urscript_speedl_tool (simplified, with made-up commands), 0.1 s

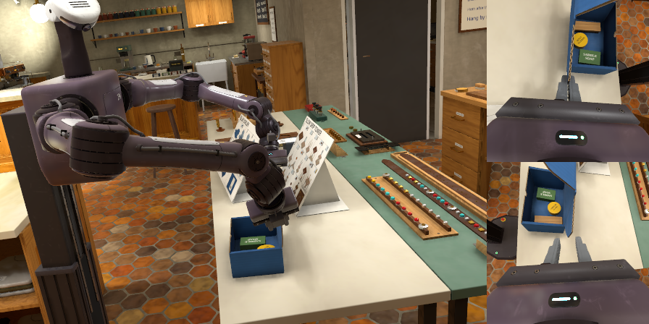R 31 489 1019, 10 76 65, 97 -21 9, 30. L 38 537 1392, -2 81 -58, -100 -2 0, 2. Base. Camera 687, -3 30 95, 99 11 0

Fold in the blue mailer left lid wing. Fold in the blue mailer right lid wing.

right: speedl(in_tool([-0.056, 0.013, 0.065, 0.51, -0.70, 0.73]), a=5)
right: rq_move(186)
left: speedl(in_tool([-0.004, -0.001, -0.001, 0.00, 0.00, 0.00]), a=5)
left: rq_move(254)
set_base([0.000, 0.000, 0.00])
